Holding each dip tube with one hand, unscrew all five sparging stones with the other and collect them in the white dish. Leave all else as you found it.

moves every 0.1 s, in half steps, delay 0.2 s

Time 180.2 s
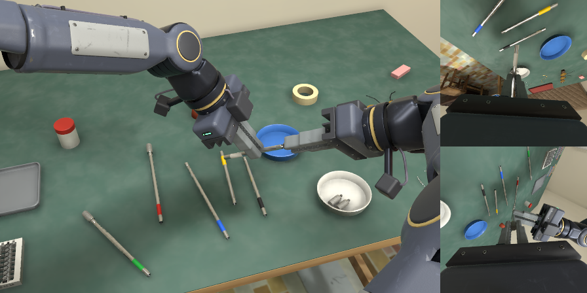C544 R526621375421553532439440448011e546559288 L514630380555584497528485595006e428546336

R501496498601434460500
R501496498599434461500e514516493
R501496498601432460500
R501496498599434461500
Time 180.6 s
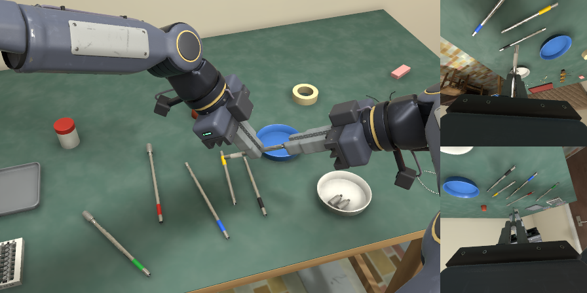C544 R526621375422553532469510406011e549562286 L514630380555584497528485595006e427546336

R501496498601434462500
R501496498595438464500
R501496498564458476500
hold
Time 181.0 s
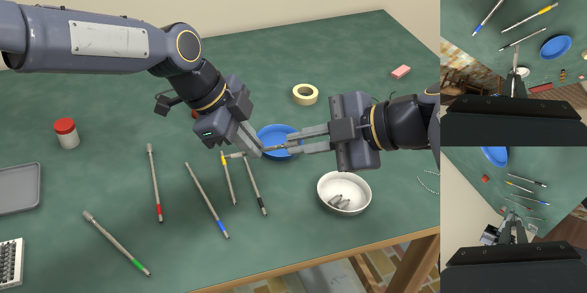C544 R526621375421553531522572434011e553566284 L514630380555584497528485595006e428546336

R501496498505498498500
hold
hold
R501496498500502500510
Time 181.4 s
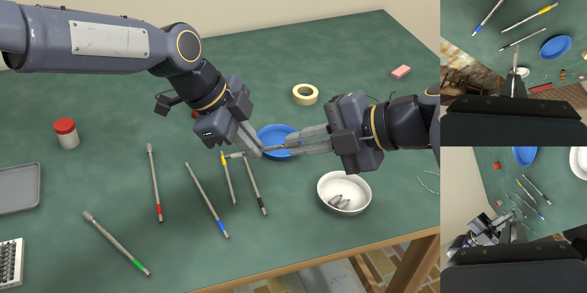C544 R526621375421553531535580452011e553566283 L514630380555584497528485595006e428546336

R501496498500502500508
hold
hold
hold
hold
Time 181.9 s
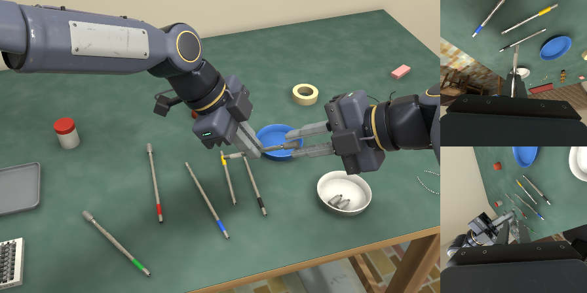C544 R527620375422553532535581452020e553566283 L514630380554584497528485595006e428546336

R496500498492504503500
R496500498459526517500
R495498498425550530500
R496498498407564537500
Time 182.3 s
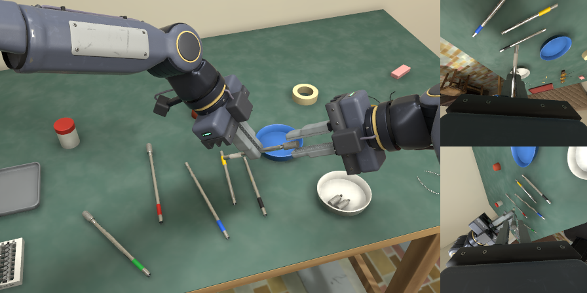C544 R526620375421553532527576441019e553566283 L514630380554584497528485595006e428546336

R496498498399568540500
R496500498399568540500
R496498498399568540500
R496498498400568541500
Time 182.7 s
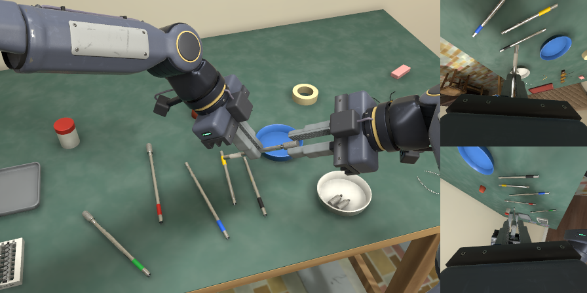C544 R526620375421553532475520405019e550562285 L514630380554584497528485595006e428546336

R498498499400568541500
R498498499400566541500
R496498498401566539500e478490521
R496500498401566539500
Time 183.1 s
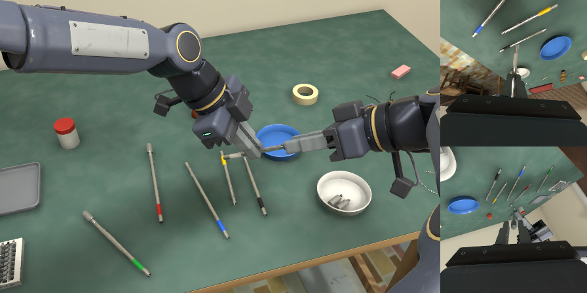C544 R526620375421553532440447439019e546560288 L514630380554584497528485595006e428546336

R496498498401566539500
R496498498401566539500
R496498498401566539500
R496498498401566539500
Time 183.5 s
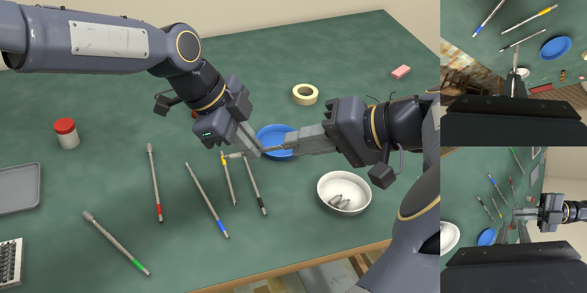C544 R526620375421553532450415519019e542557290 L514630380554584497528485595006e428546336

R498500499400568541500
R496500498400568541500
R496500498400568541500
R496498498401566539500
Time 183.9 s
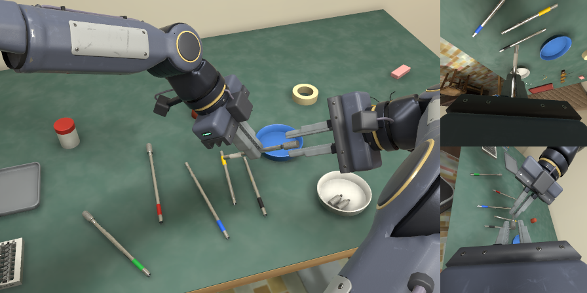C544 R526621375421553532498447585019e539556293 L514630380554584497528485595006e428546336

R498498499400568541500
R498498499401568539500
R496498498399568540500
R496498498400566541500e479502517
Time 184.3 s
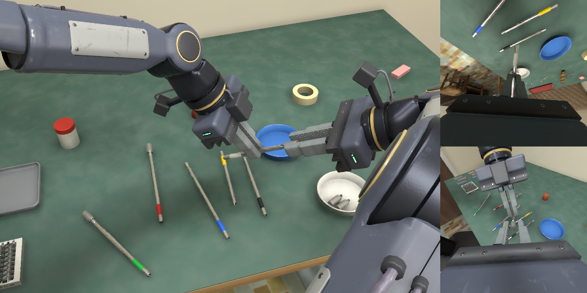C544 R526621375421553532552528581019e536555295 L514630380554584497528485595006e428546336

R498498499401568539500
R498498499399568540500
R496498498400568541500
R498500499400568541500
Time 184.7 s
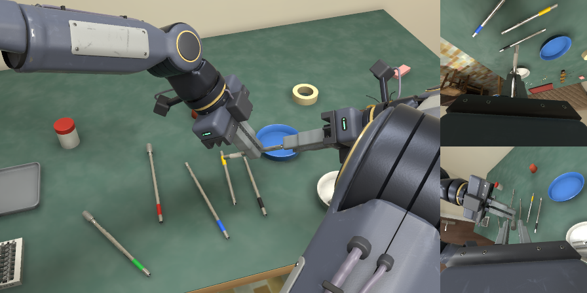C544 R526621375421553532561576523019e532555297 L514630380554584497528485595006e428546336

R496498498409562536481
R496498498439540523500
R499498497476516509500
hold
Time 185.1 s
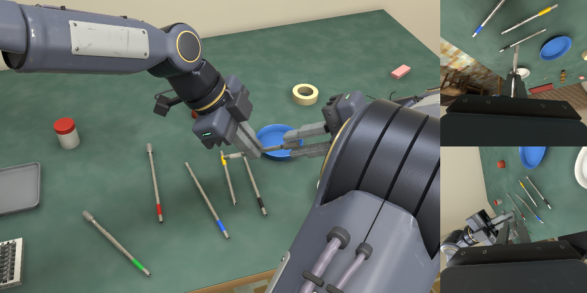C544 R525621375422553532535581452019e530554299 L514630380554584497528485595006e428546336

R499498497500500500500
R498498499
hold
hold
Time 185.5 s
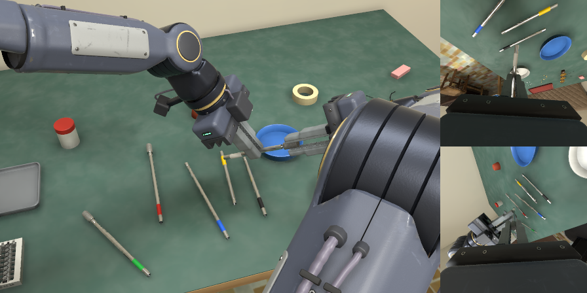C544 R526621375421553532534580450011e530555299 L514630380554584497528485595006e428546336

hold
R499498497540474485500
R499498497580448468500
R499498497600434459500
R498496499599434461500e509506495
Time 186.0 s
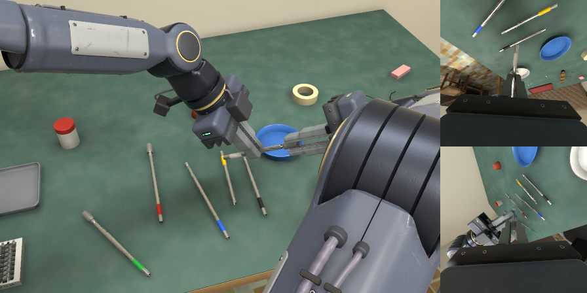C544 R526621375421553532545584470011e532555298 L514630380554584497528485595006e428546336

R498496499599432461500
R498498499599434461500
R499498497601432460500
R499498497602432458500
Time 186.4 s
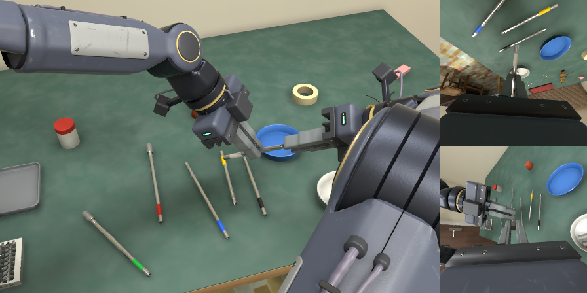C544 R526621375421553531561561551011e534555296 L514630380554584497528485595006e428546336

R501496498600434459500
R500496500599434461500
R501498498601432462500
R499498497601434460500
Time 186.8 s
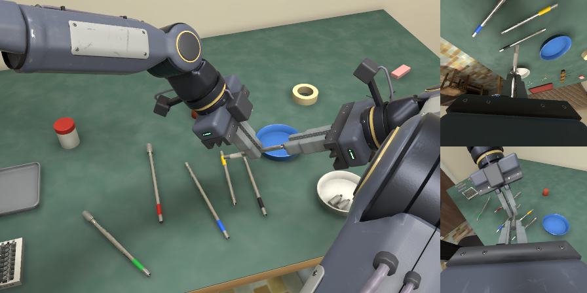C544 R526621375422553532532491594011e537555294 L514630380555584497528485595006e427546336

R499498497599434461500
R498496499601432460500e510508493
R500498500601432460500
R501498498600434459500
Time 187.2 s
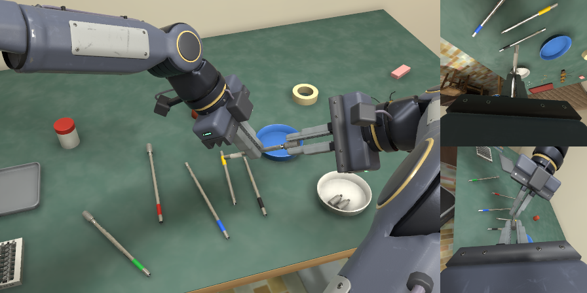C544 R526621375421553531478428566011e540557292 L514630380555584497528485595006e428546336

R501496498601434460500
R501496498599436461500
R501496498599434461500
R501496498599434461500
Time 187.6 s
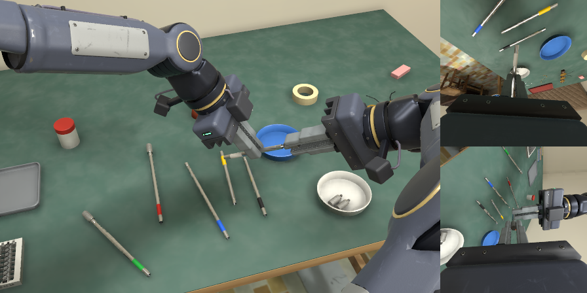C544 R526621375421553531441420488011e544558289 L514630380555584497528485595006e428546336

R500496500601434462500
R499496497601434460500
R501496498601434460500
R501496498601432460500
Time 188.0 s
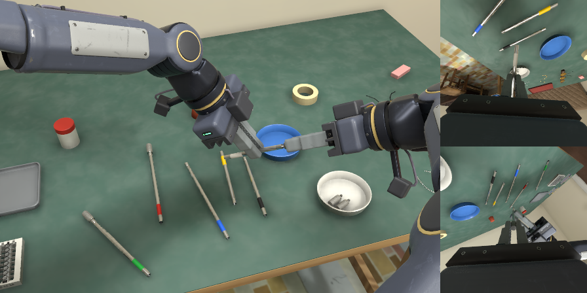C544 R526621375421553531449472419011e547561287 L514630380555584497528485595006e428546336

R501496498601432460500
R501496498601434460500
R501496498601434460500e514516493
R501496498593438463500
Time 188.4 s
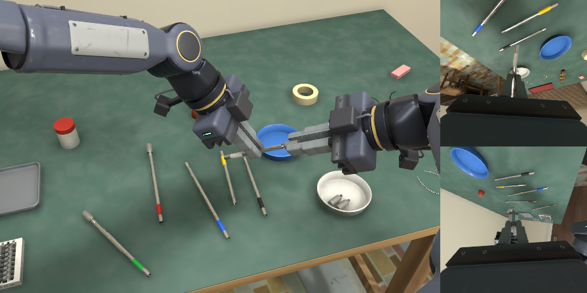C544 R526620375421553531496546411011e551564284 L514630380555584497528485595006e427546336

R501496498562460475500
R501498498524486491500
hold
hold
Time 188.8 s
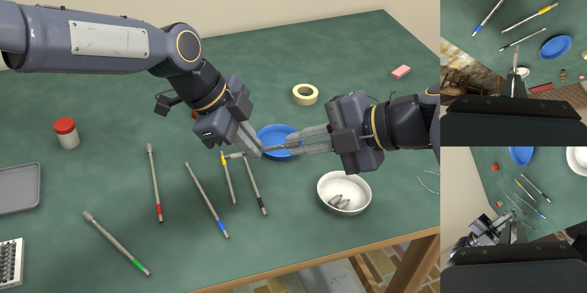C544 R526620375421553531535580451011e553566283 L514630380555584497528485595006e428546336

R501496498500502500510
R501496498500502500508
hold
hold
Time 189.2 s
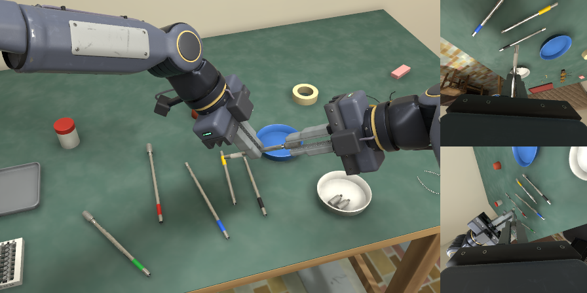C544 R526620375421553532535580452017e553566283 L514630380554584497528485595006e428546336

R496498498492504503500
R496498498460526515500
R496498498425550530500
R496498498404566538500
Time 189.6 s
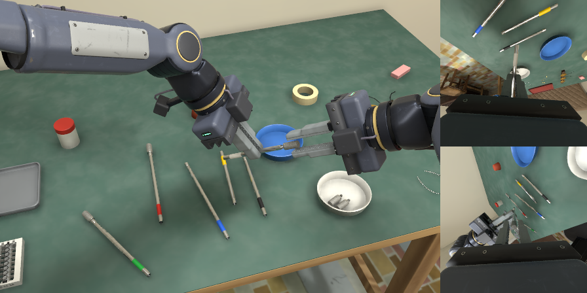C544 R527620375422553532528576442019e552565284 L514630380554584497528485595006e428546336

R496500498403566540500
R496500498400566541500
R496498498399568540500
R496498500401566539500
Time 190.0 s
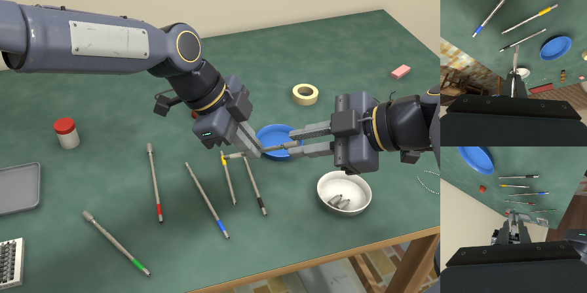C544 R526620375421553532475520405019e549562286 L514630380554584497528485595006e428546336

R496498498400568541500
R498500499401566539500
R496498498401566539500
R496498498401566539500
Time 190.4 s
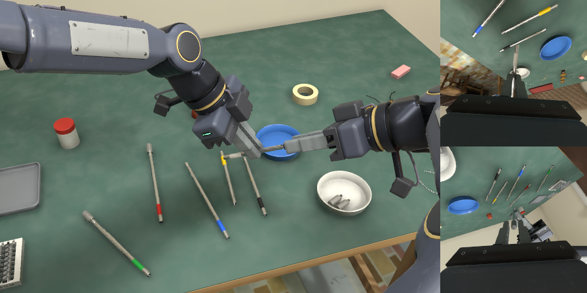C544 R526620375421553532439441447019e546559288 L514630380554584497528485595006e428546336

R496498498400568541500
R498498499401566539500
R496498498399568540500
R496498498400568541500
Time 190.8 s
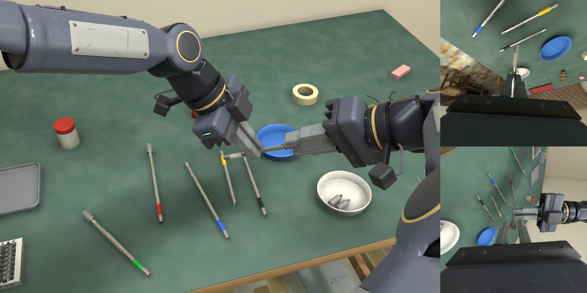C544 R526620375421553532450415519019e543557290 L514630380554584497528485595006e428546336

R496500498403566540500
R499500497403566540500e478498519
R498498499400566541500
R496498498400566541500
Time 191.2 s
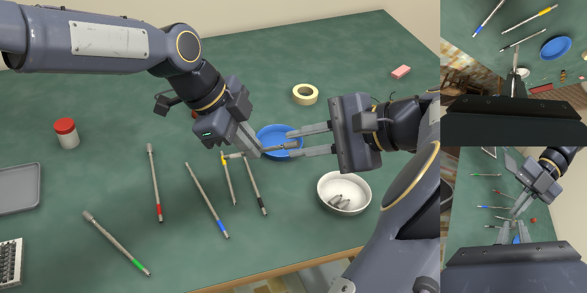C544 R526621375421553532498446584019e539556293 L514630380554584497528485595006e428546336

R496500498401566539500
R496500498399568540500
R498498499401568539500
R498498499401568539500
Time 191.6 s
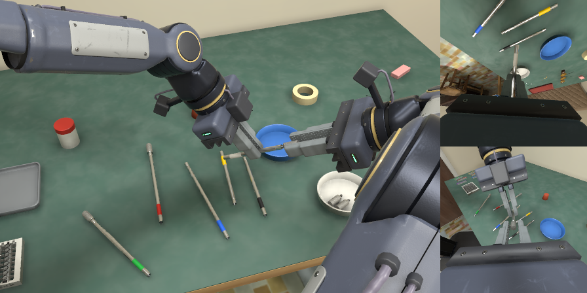C544 R526621375421553532547519586019e535555295 L514630380554584497528485595006e428546336

R496498498399568540500
R496498498400566541500
R498498499400568541500
R498498499401566539500
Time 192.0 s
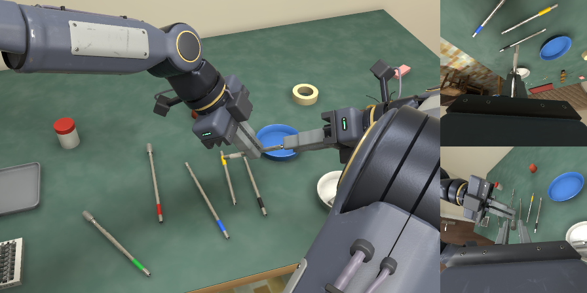C544 R526621375421553532559580512019e533555297 L514630380554584497528485595006e428546336

R497498497407562537481
R496498498441540524500
R498498499476516509500
hold
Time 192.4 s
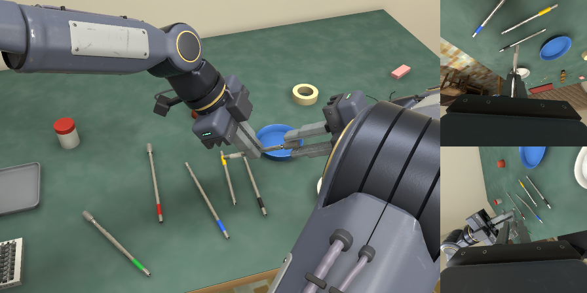C544 R526620375421553532535581452019e531555298 L514630380554584497528485595006e428546336

R499500497
hold
hold
hold
R498498499541474483500e499504502 L498498499497502501500
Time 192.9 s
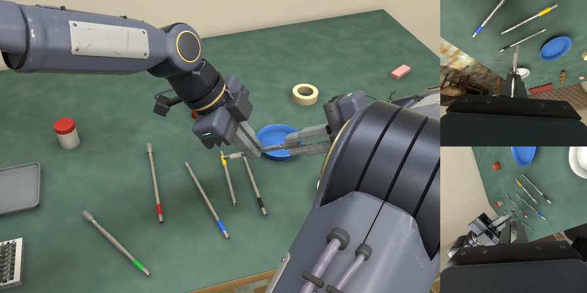C544 R526621375421553531534580450011e531555298 L514630380554584497528485595006e428546336

R498498499580448468500
R498498499600434459500 L499498497496504500500
R499496497597434460500 L499498497495502502500
R499496497601432460500 L499498497495502502500
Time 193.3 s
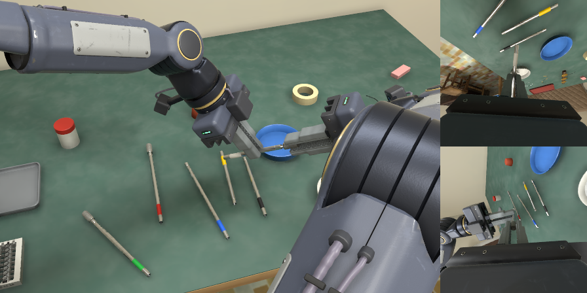C544 R526621375422553532559580511011e532555298 L514630380553584494530488595006e428547336

R499496497601432462500 L496498498497502503500
R499498497601432460500 L496498498497504503500
R501498498601432460500 L496498498496504500500
R501498498599434461500 L499498497496502500500
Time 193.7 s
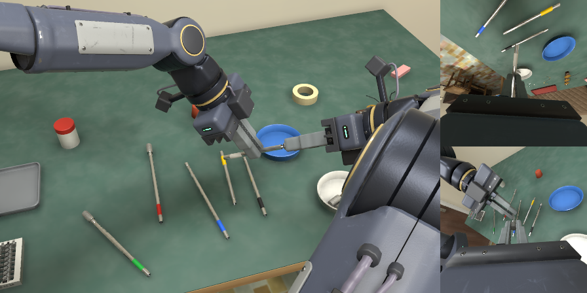C544 R526620375421553532555537575011e535555295 L514630380552585491532491594006e429549337

R501498498601432460500e513508495 L496498498495502502500
R501496498601434460500 L497498497495504502500
R501496498600434459500
R501498498600434459500 L496500498497502503500
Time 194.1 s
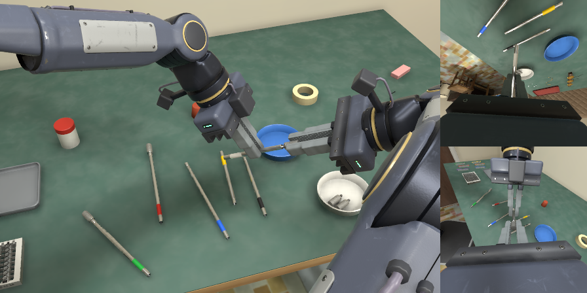C544 R526620375421553532512463592011e538556293 L514630380551585487534494594006e430551338

R501498498601432460500 L496500498495504502500
R501498498601432460500 L496500498495504502500
R501496498600434459500 L496500498497504503500
R501494498600434459500 L496498498497502503500
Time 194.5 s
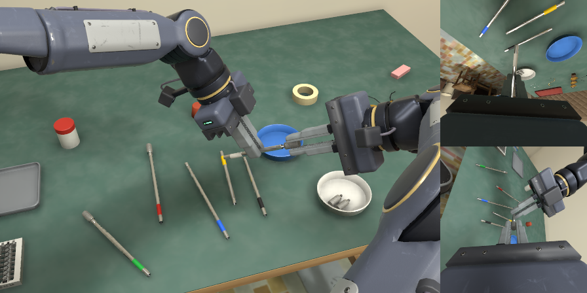C544 R526621375421553531460417540011e542557291 L514630380550585483536498593006e431553339

R501496498601432460500 L496500498497502503500
R501496498601432460500 L496500498497502503500
R501496498601434460500e512510492 L495500498497504503500
R501496498601434460500 L495500498495504502500
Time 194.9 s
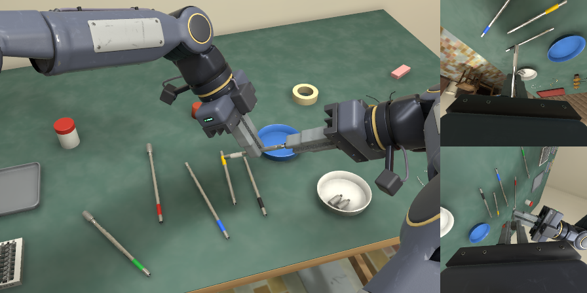C544 R526620375421553531438434457011e545559288 L514630380548585480537501593006e432555340

R500496500599434461500 L494502499495504502500
R501496498599434461500 L496502500497504503500
R501496498600434459500 L496500498497504503500
R502494496601434460500 L495500498497502503500
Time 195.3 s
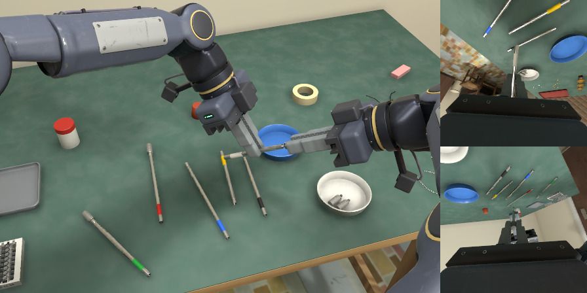C544 R526620375421553531463500407011e548561287 L514630380547585476540504592006e433557340

R501494498601432460500 L495500498497502503500
R501496498601434460500 L496502500497504503500
R503496499596438462500 L496502500497504503500
R502496496559460476500
